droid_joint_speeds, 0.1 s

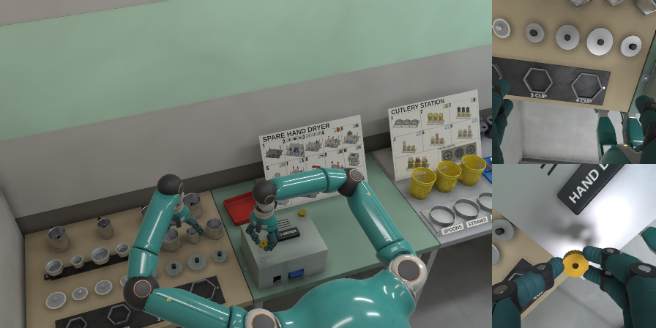R joints 131 31 -66 93 108 -101 -128, 400 74 1038, 0 0 -100, -75 -66 -1, 17, tips 0 -18 145, 12 17 146, -12 16 146. L joints 125 86 -70 94 -70 110 -50, 484 328 1086, 0 0 -100, 0 -100 0, 126, tips 0 75 145, 12 -74 147, -12 -74 147. Torso joints 395. Base. Camera -549 521 2346, 68 -28 -68, -39 -92 -1

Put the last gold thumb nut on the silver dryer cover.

[-0.10, -0.17, 0.20, 0.16, -0.11, -0.13, -1.28, 0.98, 0.000, 0.000, 0.000, 0.000, 0.000, 0.000, 0.000, 0.000, 0.000, 0.00, 0.01, 0.00, 0.01, 0.00, 0.00, 0.01, 0.00, 0.000, 0.000, 0.000, 0.000, 0.000, 0.000, 0.000, 0.000, 0.000, 0.002, 0.000, 0.000, 0.00]
